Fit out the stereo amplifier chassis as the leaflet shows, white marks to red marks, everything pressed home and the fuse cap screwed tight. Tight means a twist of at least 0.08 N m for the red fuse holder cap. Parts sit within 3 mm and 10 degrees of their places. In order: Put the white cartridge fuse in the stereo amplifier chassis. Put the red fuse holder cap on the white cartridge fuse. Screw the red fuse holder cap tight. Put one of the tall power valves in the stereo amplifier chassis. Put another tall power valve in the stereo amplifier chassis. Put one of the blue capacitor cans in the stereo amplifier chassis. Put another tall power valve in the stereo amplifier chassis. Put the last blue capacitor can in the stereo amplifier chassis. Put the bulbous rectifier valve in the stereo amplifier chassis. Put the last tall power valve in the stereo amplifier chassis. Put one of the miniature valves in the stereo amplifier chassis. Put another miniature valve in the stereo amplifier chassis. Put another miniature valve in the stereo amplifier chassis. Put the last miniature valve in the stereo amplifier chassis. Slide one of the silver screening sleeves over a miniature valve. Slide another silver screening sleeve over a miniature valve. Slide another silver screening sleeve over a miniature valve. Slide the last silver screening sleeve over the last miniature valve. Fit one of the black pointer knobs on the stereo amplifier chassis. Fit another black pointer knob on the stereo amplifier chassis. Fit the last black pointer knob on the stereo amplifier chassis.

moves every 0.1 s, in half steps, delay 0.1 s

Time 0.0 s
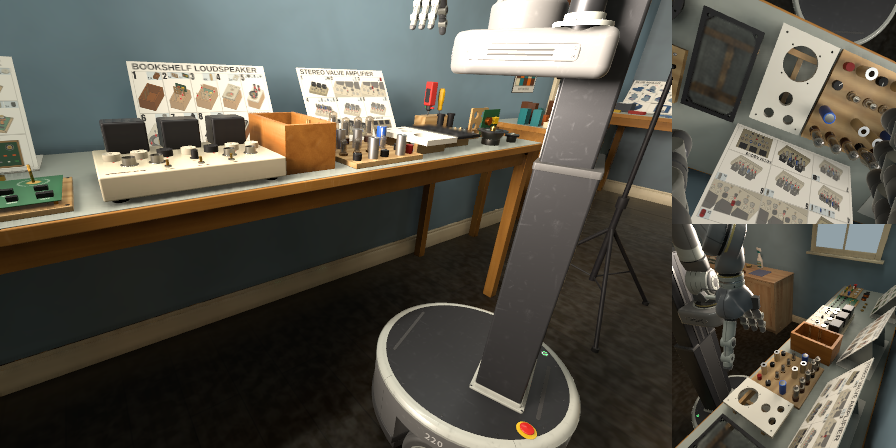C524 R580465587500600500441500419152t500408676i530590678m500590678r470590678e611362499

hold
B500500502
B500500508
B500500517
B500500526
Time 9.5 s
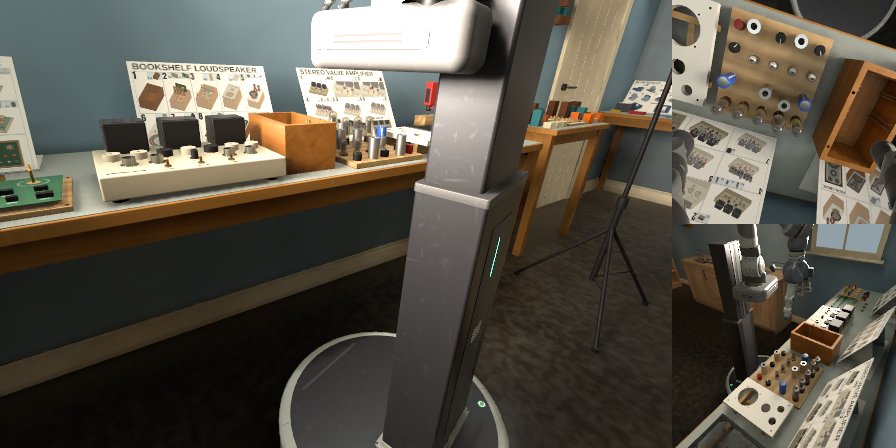C524 R519466544500600500431500427149t500412677i530624658m500585679r470624658e542362454

R502540506500560500500t500509499m500490499
R502544506500568500500t500508499m500489499
R502546506500570500500t500507500m500489500
R502546506502570499500t500507500m500488500
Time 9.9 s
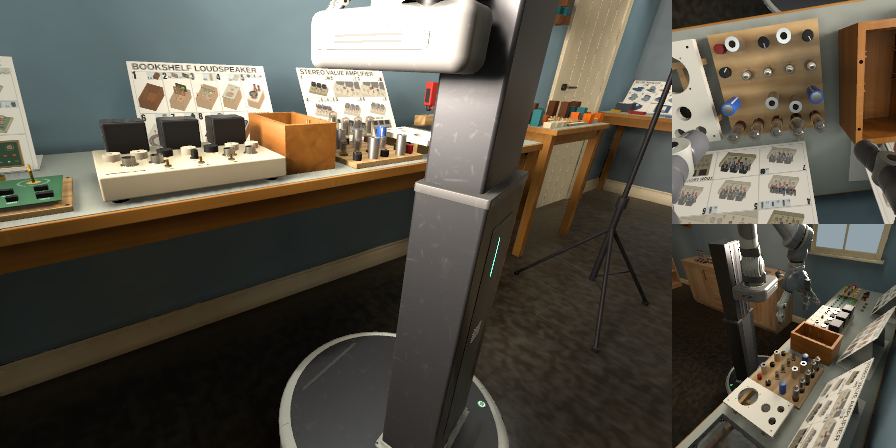C524 R519475546500600500406500466123t500424676i530624658m500570678r470624658e543363459

R504544505502570499500t500507500m500487500
R504544505500572500500t500507500
R502546506501572502500t500508500m500495500
R502546508502570499500t500508499m500498500
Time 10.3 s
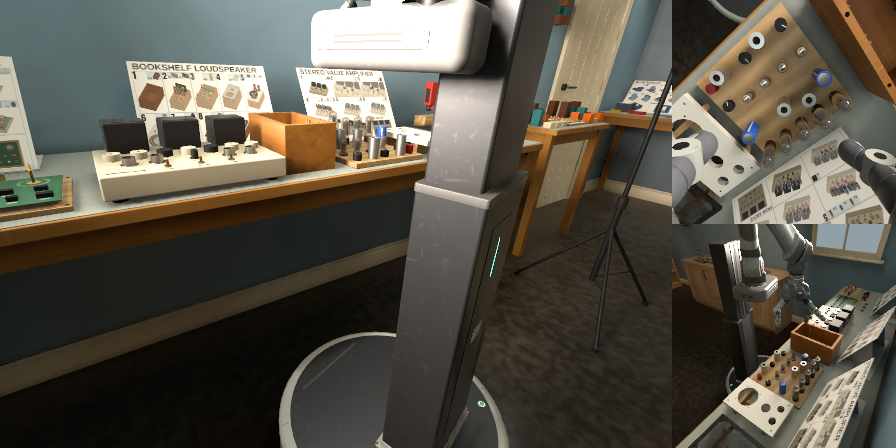C524 R520485547500600499402500521103t500431676i530624658m500557678r470624658e542365464

R502544506502570499500t500509499m500499500e502512525
R502544506502570499500t500498500m500497500
R504544505500570500500t500507501i500499501m500483499r500499501
R502544506501570502500t500502500i500501499m500499500r500501499
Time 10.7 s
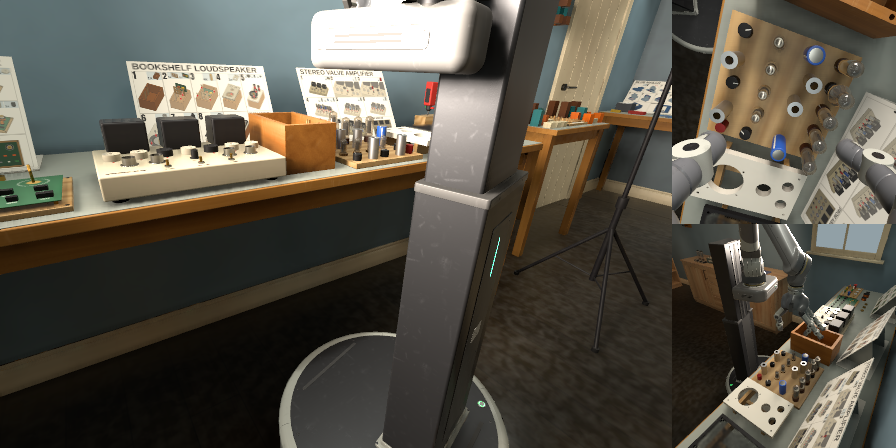C524 R520495548500600500427501569095t500436676i530624658m500555678r470624658e542368470

R502544506502570499500t500506500m500503500
R504544505502570499500
R504546505502570499500i500502498r500502498
R502546508500570500500
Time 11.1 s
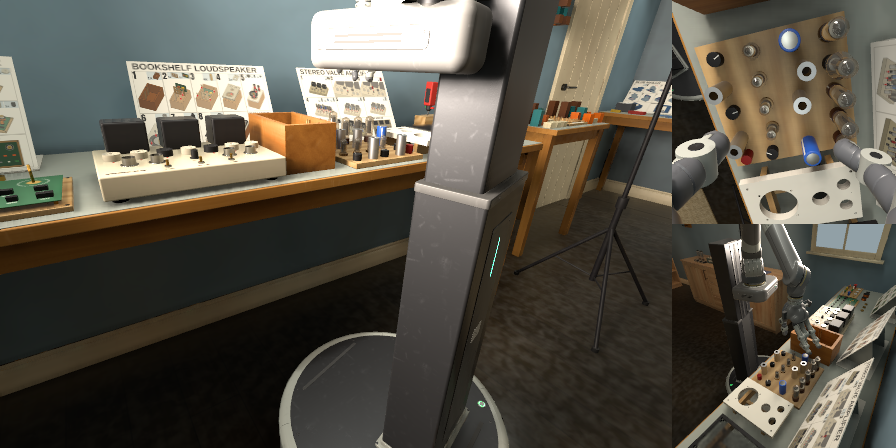C524 R521505550500600500474500596090t500441676i530623659m500555678r470623659e539371476

R502544508500570500500
R502544506502570499500i500503497r500503497
R503544503502568499500
R501538504502558499500
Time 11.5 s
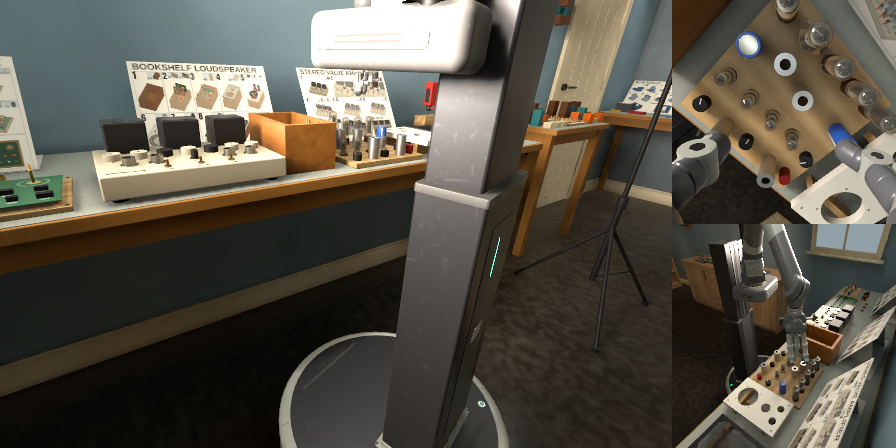C524 R521515551500600499527501596090t500442676i530623659m500555678r470623659e535375483

R502528506502546499500
R501516504503528501500
hold
hold
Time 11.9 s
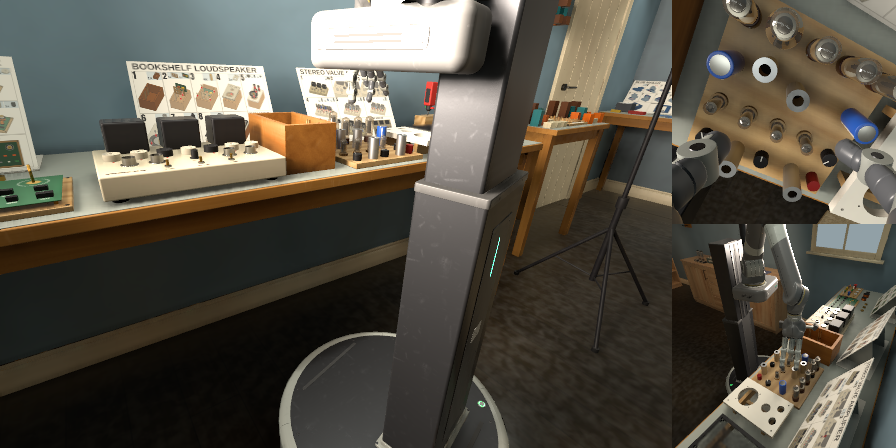C524 R522521552500600500554500584090t500442676i530622659m500555678r470622659e532378487

hold
R502498499500502500500i500502498m500499500r500502498
R507484496500510500500t500508500m500490500
R516474491500522500500t500511500m500488500
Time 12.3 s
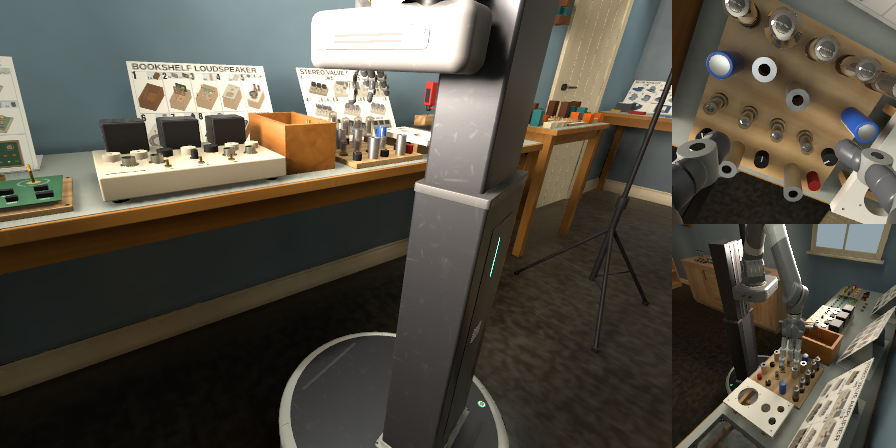C524 R522521552500600500555500584090t500442676i530622659m500555678r470622659e532378486

R532494483500544500500t500511500m500488500r500503497e506490487
R546522479500564500500t500511500m500495500e507502502
R553538477498572501500t500505500m500495500
R551540477500572500500t500505500m500495500
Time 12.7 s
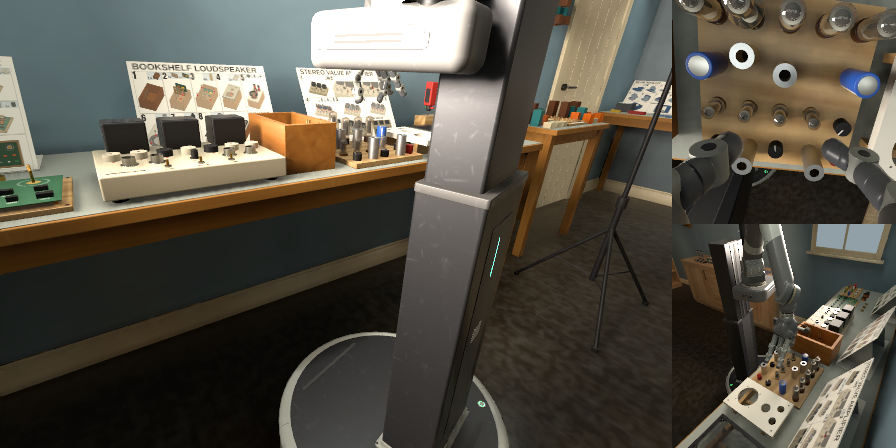C524 R530521548500600500583500556066t500454676i530621660m500543678r470621660e533376484

R551538475500572500500t500501500m500499500
R551538475500572500500t500509498i500502498m500488498r500502498
R553540475499572498500t500503500i500503497m500498500r500504496
R553538477501570497500t500508499i500502498m500489498r500502498
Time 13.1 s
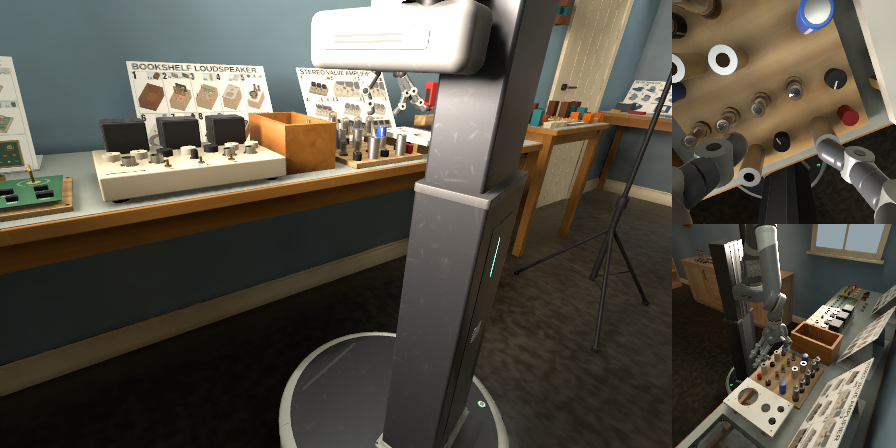C524 R542530543499600500600501504055t500459676i530621660m500536677r470620661e533379487

R551538475502570499500t500500501i500505496m500504501r500505496
R550536478500568500500r500503497
R541528483500556500500r500505496e514516517
R529520486499540498500i500501498r500505496e512510511
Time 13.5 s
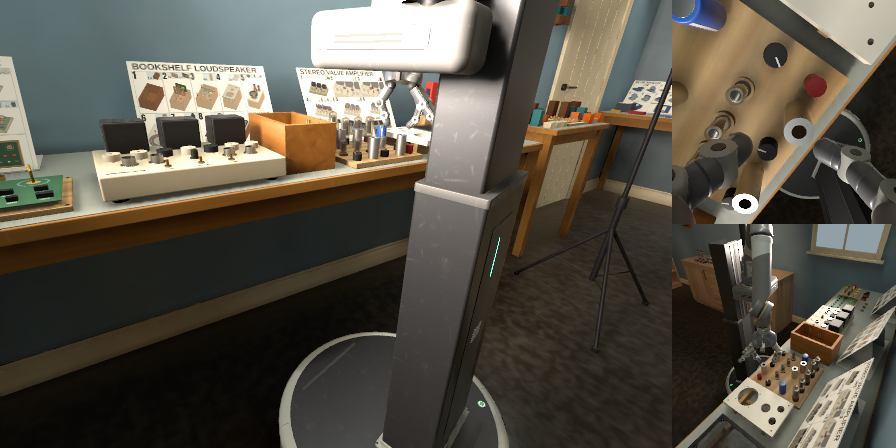C524 R552537539499600500591500458052t500461676i530623658m500536678r470621660e534383492

R516510491499520498500t500499500e504506507
R503504497502506499500r500503497e499502503
Re498500501
Ri500500501
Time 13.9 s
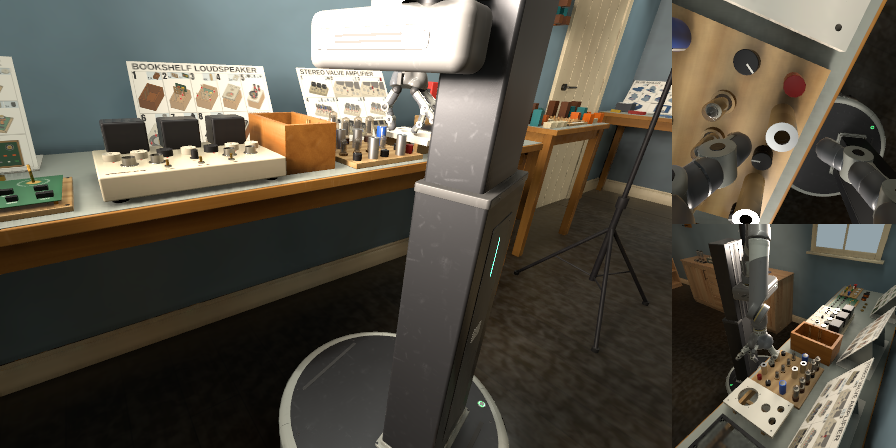C524 R556540537500600500580500441055t500460676i530624657m500538678r470625657e536384494

R500500500t500505500i500501500m500496500
R500510500m500495500
R498520501t500506500
R498528501t500506500m500495500
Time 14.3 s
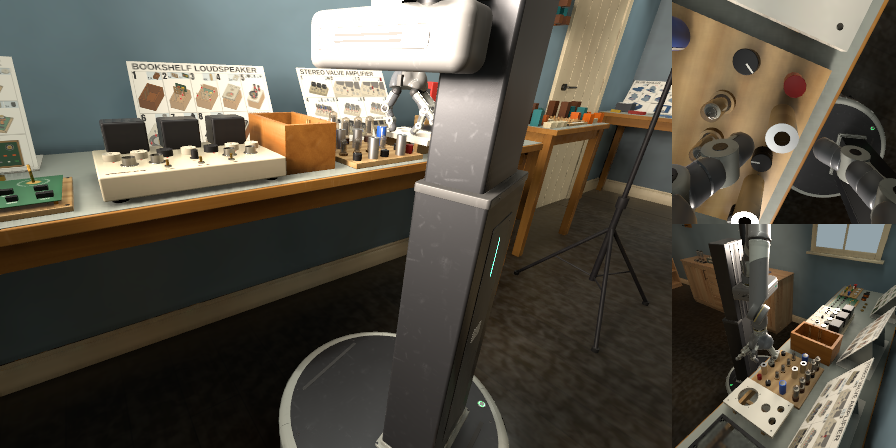C524 R556542537500600500581500441049t500463676i530625657m500535678r470625657e536385494

R500528500t500506500m500495500
R500522500t500506500m500495500
R500514500t500506500m500495500
R500506500500500500500t500506500m500495500
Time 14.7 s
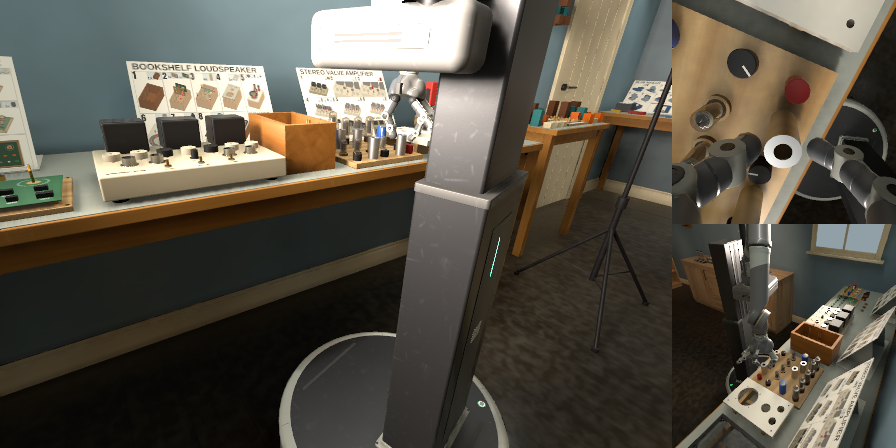C524 R555547537500600500581500441037t500469676i530625657m500530678r470625657e537388498

Rt500506500m500495500
Rt500506500m500495500
Rt500501500m500499500
Rt500505498i500498502m500493498r500498502
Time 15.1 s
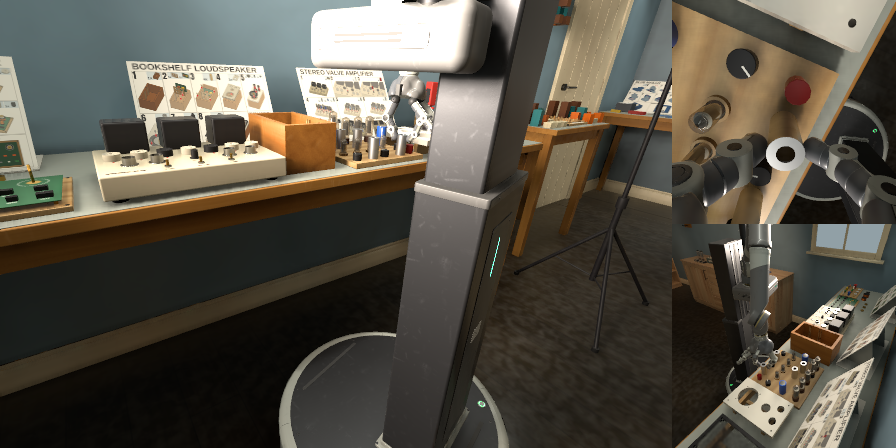C524 R555547537500600500581500441028t500474676i530625657m500526678r470625657e537389499

Rt500510496i500493506m500485494r500493506
R500496500t500514495m500479492
R500490500i500492506r500492506
R500474500i500492506m500480493r500492506
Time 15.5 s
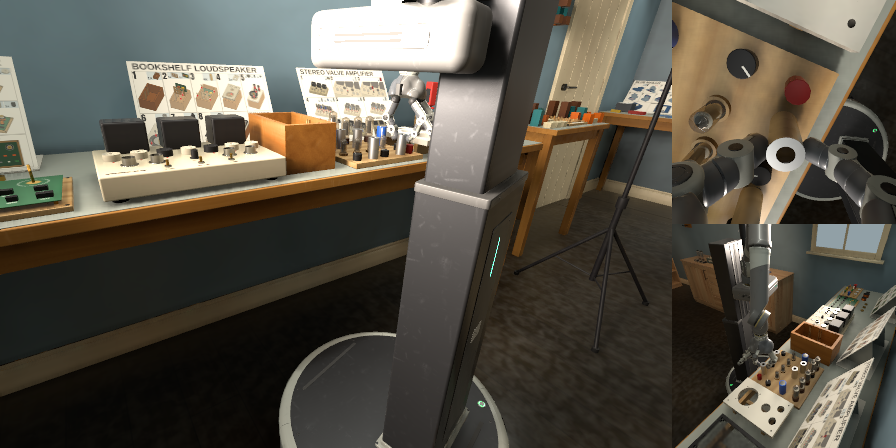C524 R555547537500600500581500441026t500475676i530619662m500525677r470619662e537389498

R500456500i500492506r500492506
R498434501i500492505r500492505
R494420506i500492505r500492505
R474430529500496500500i500492505r500492505
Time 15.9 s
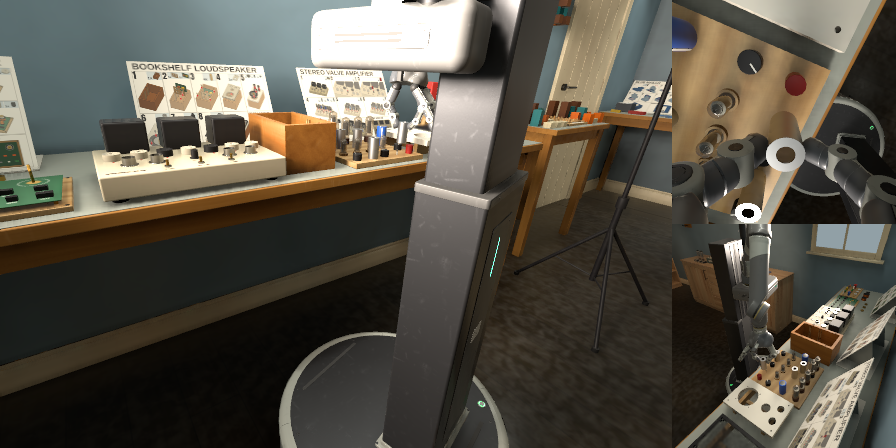C524 R555535537500600501581500441026t500476676i530609669m500525677r470609669e535383492

R453450557498494501500i500492505r500492505e469492489
R440476574497494499500i500492505r500492505e466514513
R435496580499492498500
R433512578500492500500
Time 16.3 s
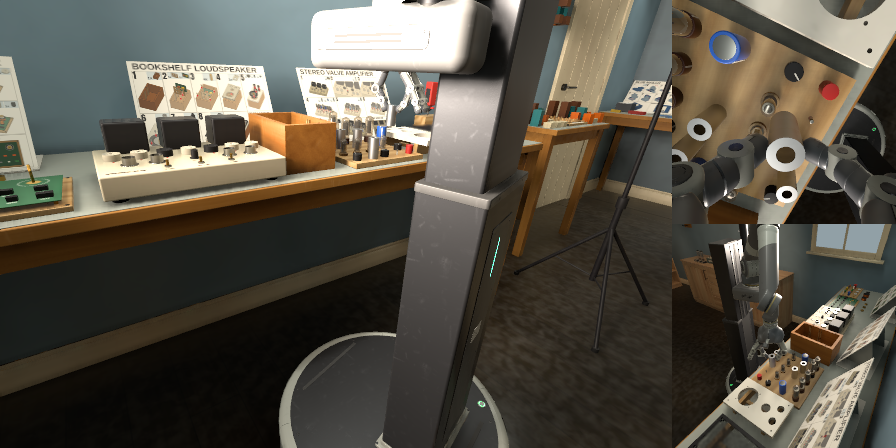C524 R545526550500600500583500444026t500476676i530601674m500525677r470600674e528380489

R439526572501492502500
R461558548
R482584523
R496578506
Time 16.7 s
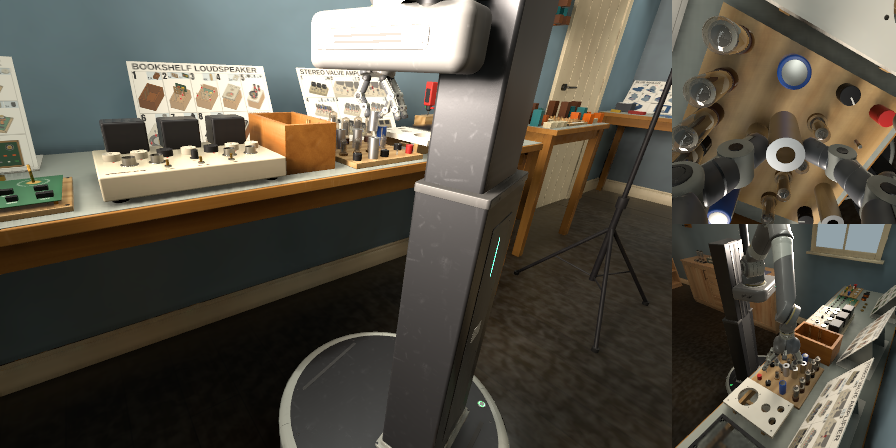C524 R534536562500600499586500448026t500476676i530599675m500524677r470598675e521390498

R500556500502500499500
R501534497
R500520500
R502510499
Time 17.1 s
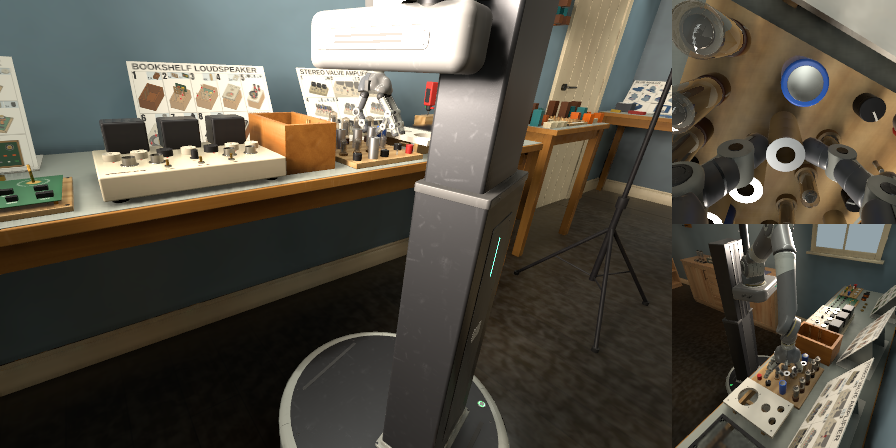C524 R533547563500600500586500448026t500476676i530598675m500524677r470598675e521398505

hold
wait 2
Rt500510497m500485495
Rt500503499m500495499
Rt500499500m500501500
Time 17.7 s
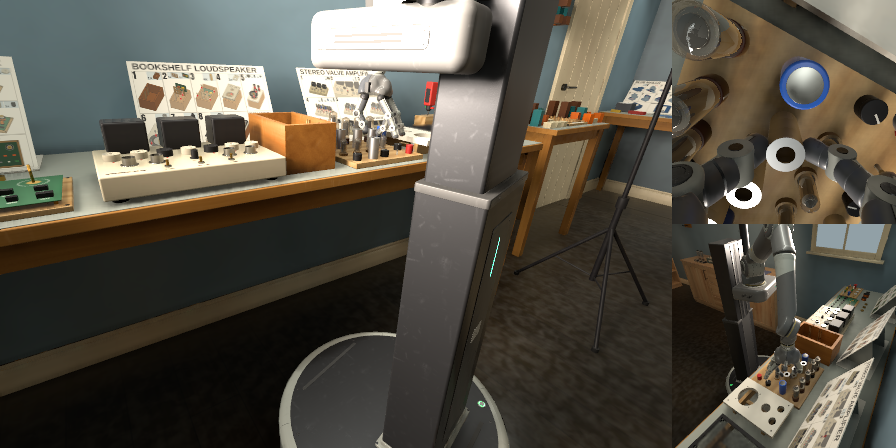C524 R534548563500600500586500448026t500475676i530598675m500525678r470598675e521399505

Rt500498500m500502500
Rt500497500m500503500
Rt500496500m500504500
Rt500491500i500513492m500507500r500513492
Rt500493500i500519488m500504500r500515491
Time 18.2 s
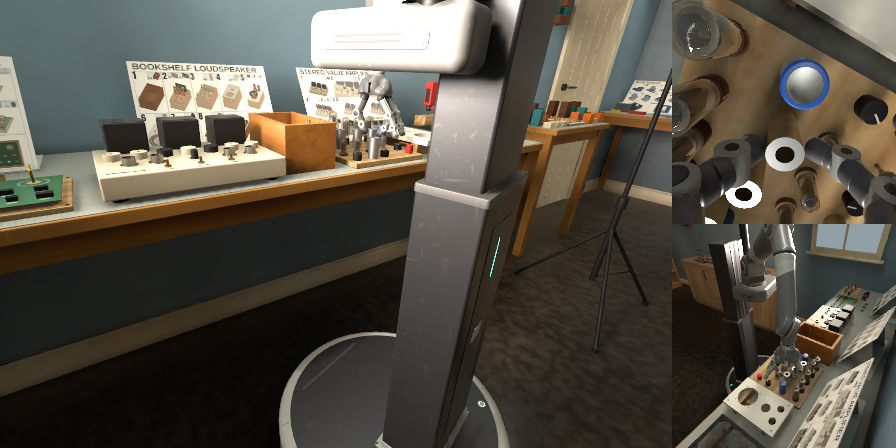C524 R534548563500600500586500448034t500472676i530599675m500529678r470598675e521399505

Ri500519487r500516490
Ri500513490r500514490
Ri500509492r500511491
Ri500507494r500508493
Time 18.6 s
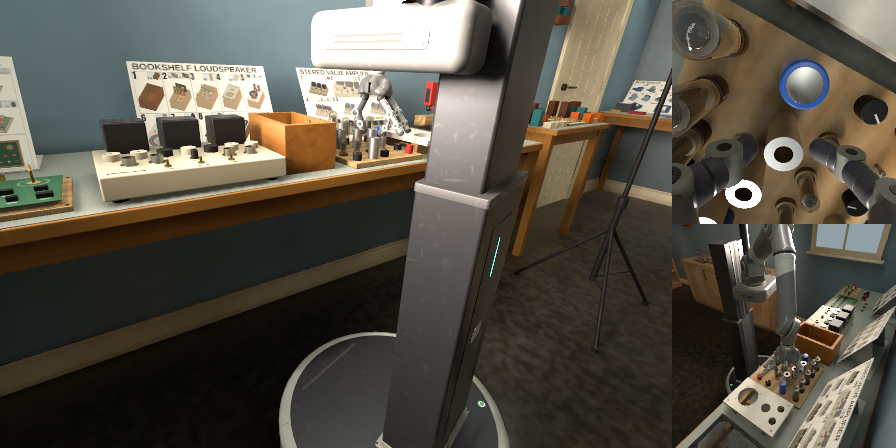C524 R534548563500600500586500448043t500466676i530619662m500532678r470617663e521399505

Rr500505495
R500498500
R500492500r500502498
R500472500e506482487
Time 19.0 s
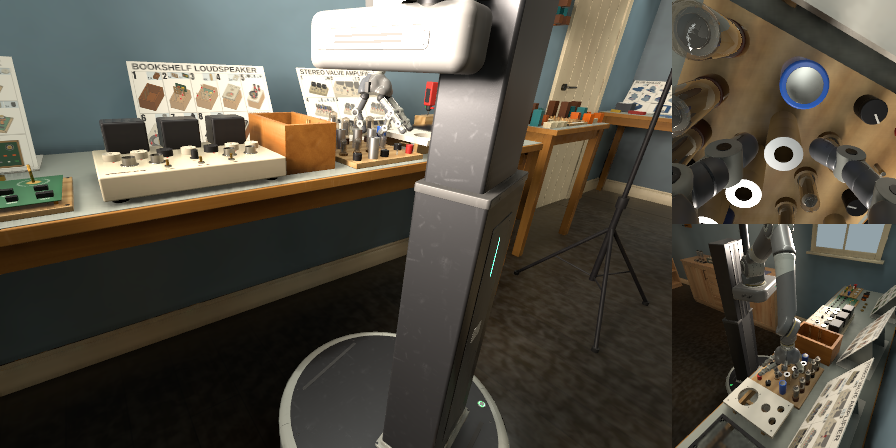C524 R534547563500600500586500448044t500465676i530624657m500532678r470624658e521399505

R501452497500494500500
R509446489500474500500
R516452478500454500500
R521474472500440500500
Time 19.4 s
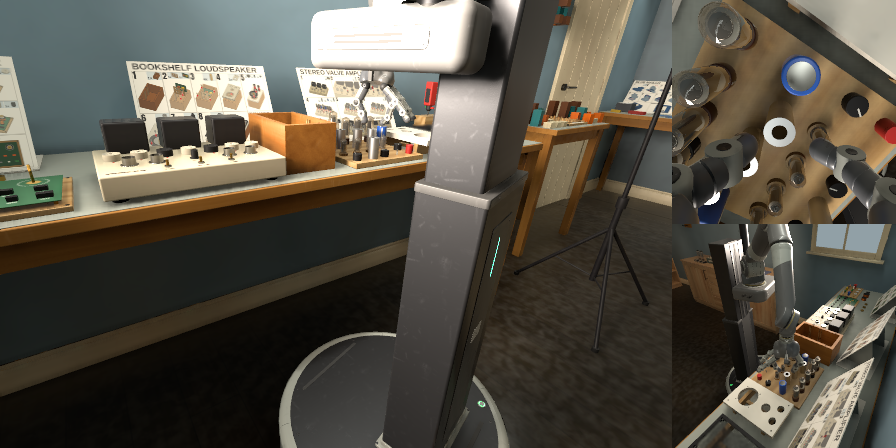C524 R535538561500600501592500461044t500465676i530624657m500532678r470624657e523392501

R523496467498434501500
R525506467498432501500
R523506467498432501500
R523506465500432500500
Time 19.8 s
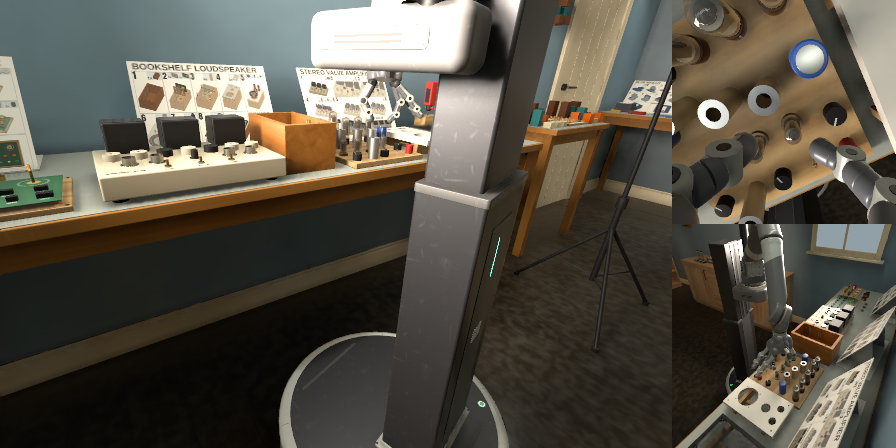C524 R540536554500600500599500510044t500465676i530625657m500532678r470624657e531387497

R523506467500432500500
R525506467498432501500e547492489
R525506467498432501500e549494489
R523506467500432500500e544494486
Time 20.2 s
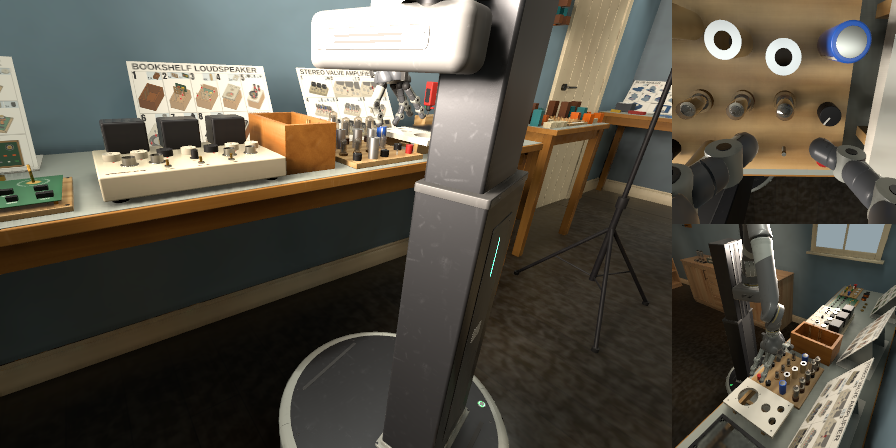C524 R545538547500600500581500559044t500465676i530625657m500532678r470624657e541385494

R523506465500432500500
R523506467500434500500
R522506470500438500500
R517504476498448501500
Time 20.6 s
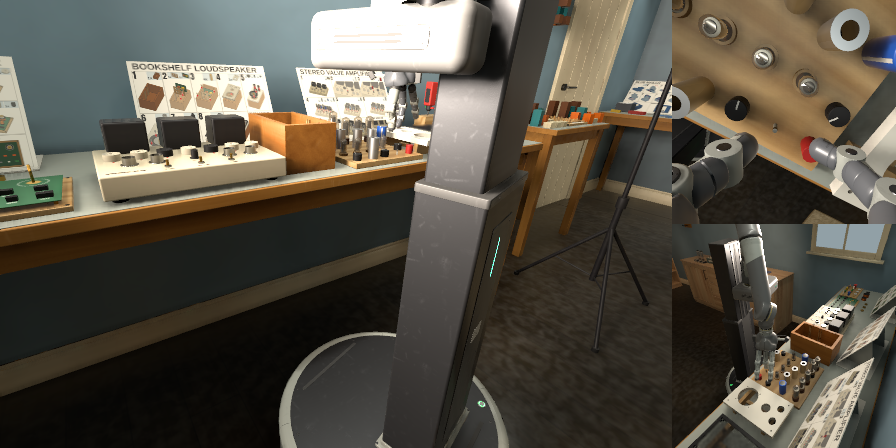C524 R550539540500600501540499592044t500465676i530625657m500532678r470624657e550384491

R513502481498462501500
R507502489500482500500
R501502497500496500500
hold
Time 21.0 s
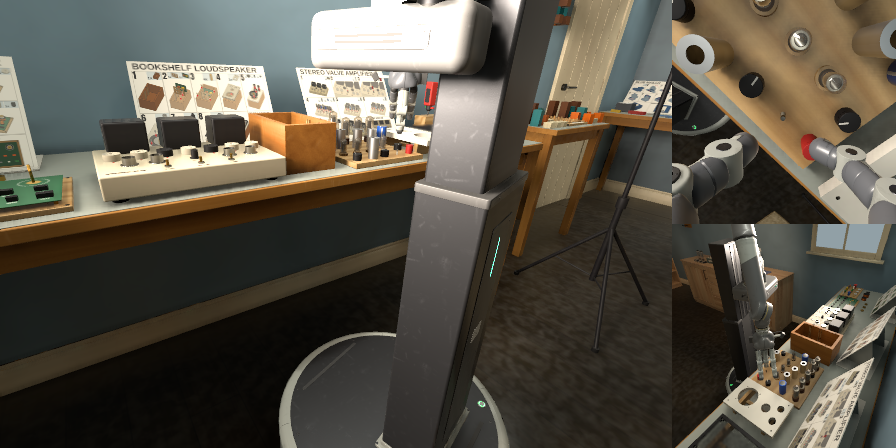C524 R553540537500600500517500598044t500465676i530625657m500532678r470624657e554383489

hold
R500512500t500504500m500496500
R499526498t500512500m500488500
R500536500t500512500
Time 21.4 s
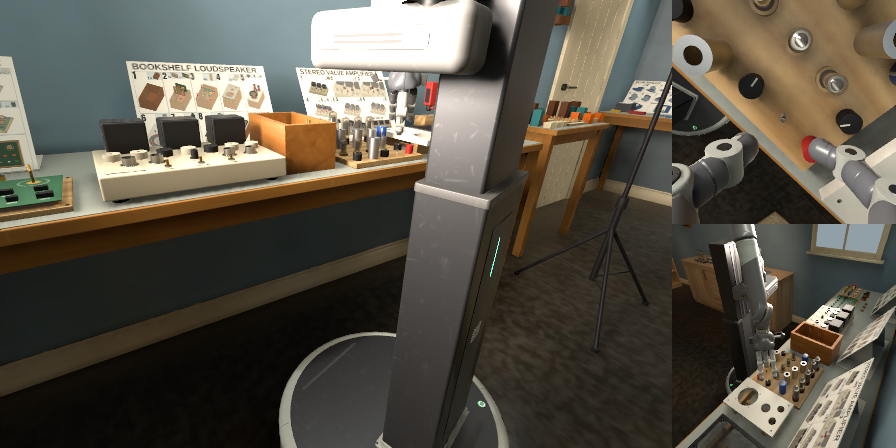C524 R553542536500600500518500598041t500467676i530625657m500531678r470624657e554384490

R500542500t500505500m500497500
R500546500t500505498i500498502m500494498r500498502
R500544500t500503500i500501500m500497500r500501500
R500538500t500504499i500499501m500494499r500499501
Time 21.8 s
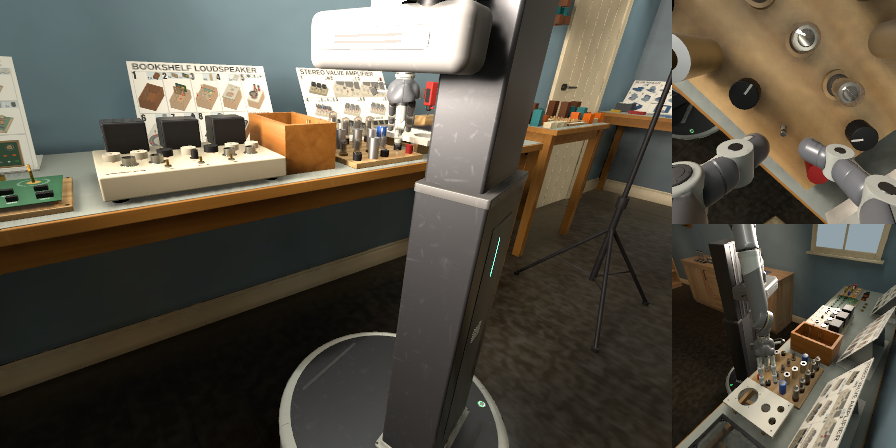C524 R552551537500600500518500598022t500476675i530624658m500522677r470624657e555390497

R500530500t500508498i500496504m500489497r500494505
R499524498t500513496i500492507m500481493r500493506
R499520498t500512496i500491508m500483493r500493507
Rt500509497i500491507m500489496
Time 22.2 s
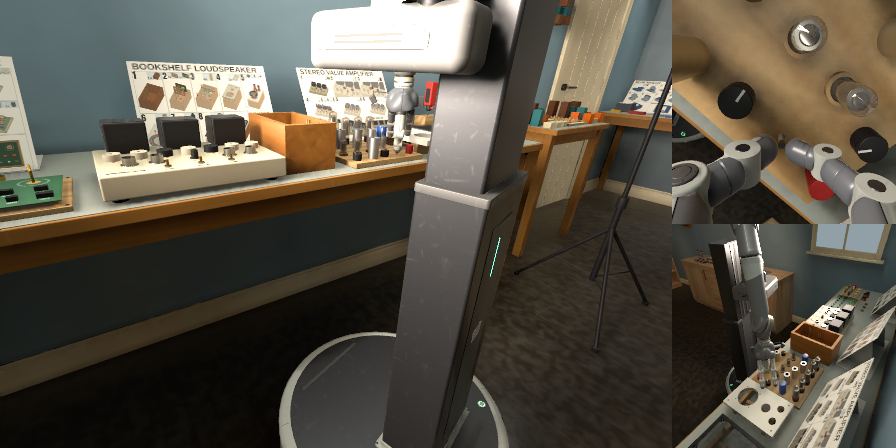C524 R553556537501600503518496598000t500485673i530619662m500508673r470629653e553394500

R500512500t500493503i500506494m500514506r500495504
Rt500490504i500509492m500518508r500497503
R499512498t500488504i500510492m500521508r500496504
Rt500493502i500505496m500509503r500494506
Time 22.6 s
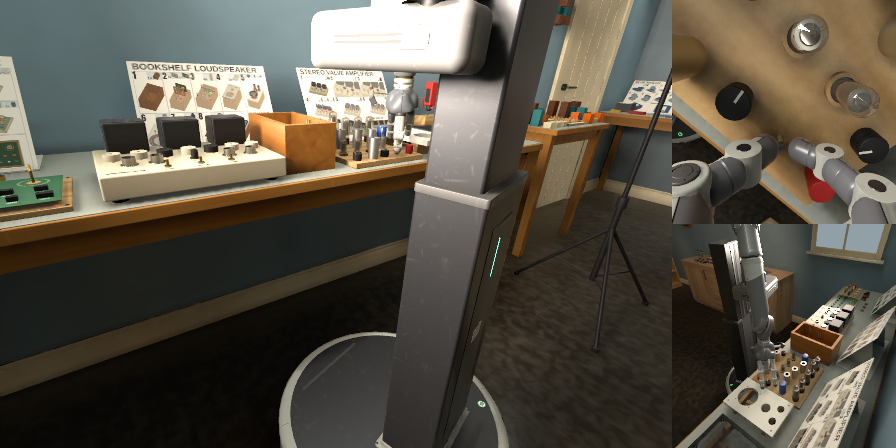C524 R553557537501600504518496598013t500481675i530621660m500518678r470631651e552394501

Rt500499500i500502498m500500499r500489510
R499500498t500496499m500501498r500488511
R499478496t500491500m500506499r500487512
R498450494490502503500t500491500r500489510
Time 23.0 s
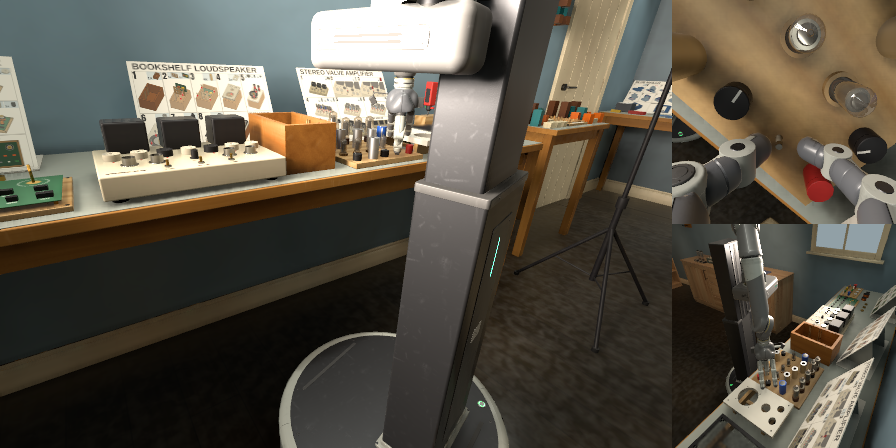C524 R553556537501600503518497598023t500476676i530624657m500522678r470629653e552394501

R499420496494510502500m500506500r500491508
R500410500496524501500r500501499e504442442
R500440500497546503500r500505496
R502478499499566503500
